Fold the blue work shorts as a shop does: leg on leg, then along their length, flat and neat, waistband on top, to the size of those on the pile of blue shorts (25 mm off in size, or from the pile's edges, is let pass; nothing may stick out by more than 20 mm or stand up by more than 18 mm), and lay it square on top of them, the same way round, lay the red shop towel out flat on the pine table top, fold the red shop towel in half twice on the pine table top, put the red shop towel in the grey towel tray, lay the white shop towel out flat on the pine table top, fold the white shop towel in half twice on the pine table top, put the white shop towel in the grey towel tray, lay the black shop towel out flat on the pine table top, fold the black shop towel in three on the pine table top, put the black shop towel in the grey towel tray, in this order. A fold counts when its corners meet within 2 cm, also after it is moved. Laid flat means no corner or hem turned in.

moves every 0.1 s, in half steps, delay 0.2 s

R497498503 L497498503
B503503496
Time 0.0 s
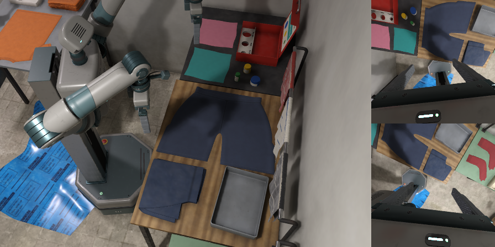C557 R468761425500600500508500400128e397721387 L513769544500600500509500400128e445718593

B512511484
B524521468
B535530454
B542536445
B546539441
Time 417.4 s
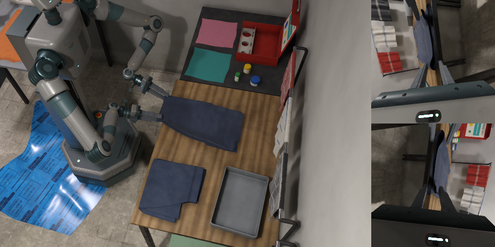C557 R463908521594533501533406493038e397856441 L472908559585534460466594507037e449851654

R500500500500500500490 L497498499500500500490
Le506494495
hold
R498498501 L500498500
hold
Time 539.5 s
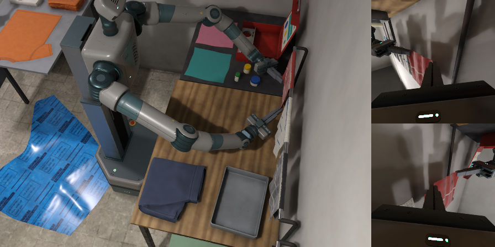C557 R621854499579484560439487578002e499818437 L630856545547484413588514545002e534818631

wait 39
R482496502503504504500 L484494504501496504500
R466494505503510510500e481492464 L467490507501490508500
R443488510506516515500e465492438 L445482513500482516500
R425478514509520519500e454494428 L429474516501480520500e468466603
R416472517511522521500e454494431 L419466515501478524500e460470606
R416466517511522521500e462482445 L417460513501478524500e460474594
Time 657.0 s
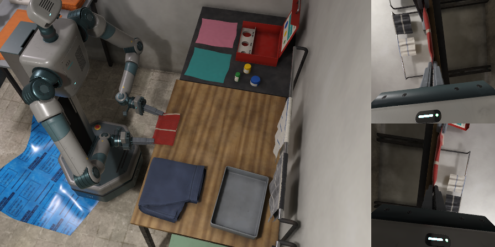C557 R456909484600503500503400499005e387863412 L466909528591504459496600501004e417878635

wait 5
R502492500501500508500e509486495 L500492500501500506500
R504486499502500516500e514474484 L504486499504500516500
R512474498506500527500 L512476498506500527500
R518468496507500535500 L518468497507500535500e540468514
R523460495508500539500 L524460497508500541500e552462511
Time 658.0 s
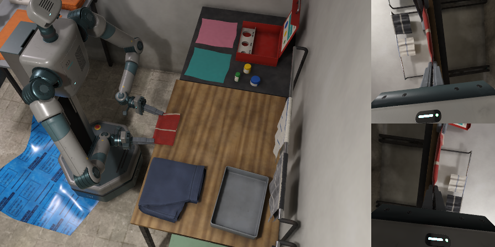C557 R457908484600509500509400498005e388860410 L467908528591509459491600502004e419876636

R525454494508500541500 L525454494510500543500e559456506
R527450494510500543500 L527450494510500543500e564454499
R531446494510500543500 L529446492510500543500e570448492
R535442493510500543500 L533444493508500543500e577442487
R537438493510500543500 L537438491508500543500
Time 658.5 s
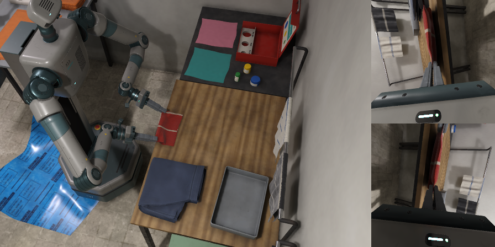C557 R462900482593537501537407492004e395846401 L472900527584537461463593508004e430867637

R541436492508500543500 L541436490508500543500
R545434492508500541500 L545434490510500541500
R547434491508500541500e548380485 L547434489510500541500
R549434489510500539500e541380488 L549434489510500539500
R551434487509500533500e533388491 L551434487507500533500
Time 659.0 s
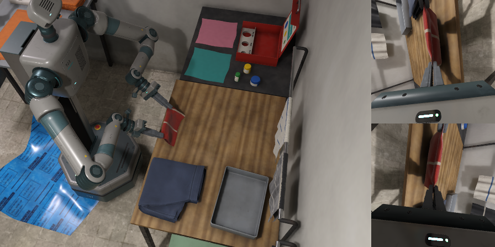C557 R471887480578562504562423487004e404824397 L481887525570562464438577513004e447853632

R552434483506500527500 L552434483506500527500
R554434480505500523500 L552434479503500524500
R555436476505500520500 L553434476503500522500
R557438474505500520500 L555438474503500520500
R558440470505500520500 L558440470503500520500
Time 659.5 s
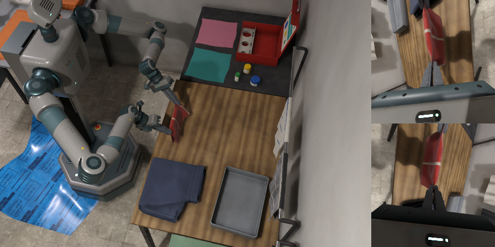C557 R483874477563577507577439483004e409804395 L492874522554577467423561517003e459839626

R560446467505500520500 L562446469505500520500
R564452467505500522500 L564452467505500520500
R568462466504500518500 L570462464504500518500
R574470463504500514500 L573470461502500514500
R575478461502500512500e526480525 L577478461501500510500
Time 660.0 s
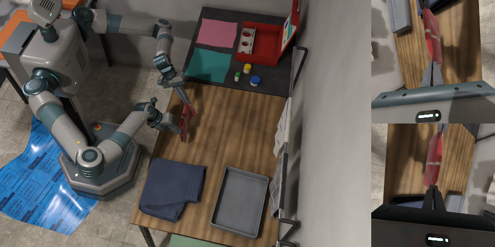C557 R497863470550586511586452482004e412792396 L507863514541586470414548519003e467828615

R575482459501502510500e528482526 L575484461501500508500
R564488465501502508500 L562488465501500506500
R549492473 L547492473501500506500
R526496484500500502500 L526494486
R511496494 L511496494
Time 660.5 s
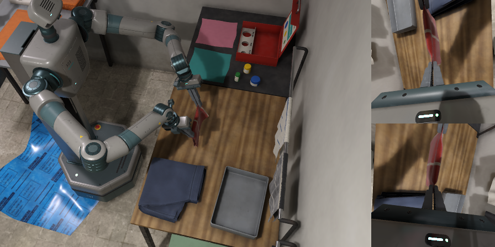C557 R511860462544589512589459480004e417788400 L521860507535589471411542519003e471822604

hold
hold
hold
hold
hold
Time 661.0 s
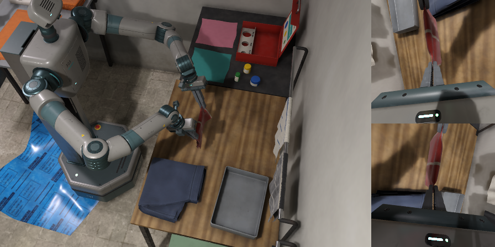C557 R514860461544589512589459481004e417788401 L523859506535589471411541519003e471821602

B501498500
B505493500
B512485500
B518476501
B524468501
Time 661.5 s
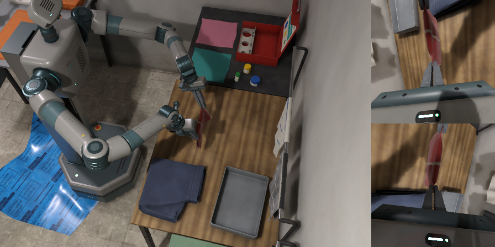C557 R515859459544589511589459481004e419788398 L524859503535589471411541519003e472821599

B529460501
B533455501
B537450501
B540447501
B542443501
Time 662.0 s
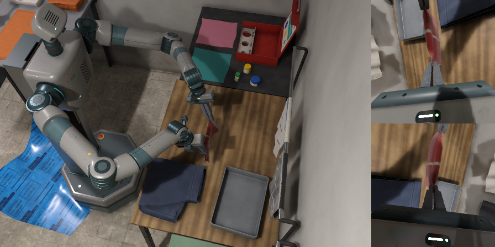C557 R527860432544589512589459481004e430789375 L537859477535589471411541519003e482821576

B542442501
B542442501
B542444501
B540446501
B538449501
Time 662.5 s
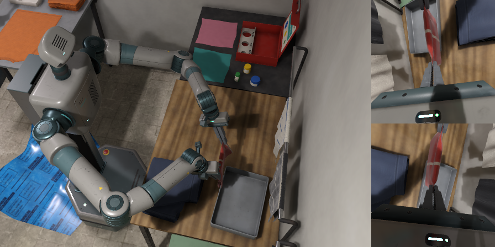C557 R541860402544589512589459481004e445789341 L550860447535589472411541519003e497821543

B534454501
B530460501
B524467501
B519474501
B513482500
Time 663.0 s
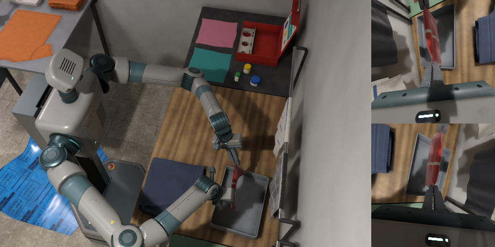C557 R553860377543589513589459481004e457788316 L562860421535589472411541519003e509821518

B507491500
L497498504
hold
hold
hold
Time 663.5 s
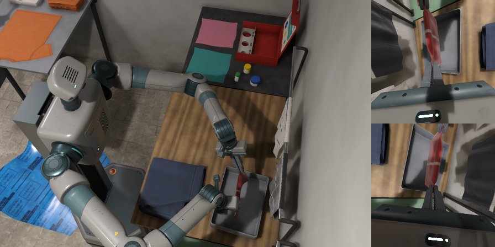C557 R555859372544589512589459482004e460788311 L564859417535589472411541518003e511821513

hold
hold
hold
R497496504
hold
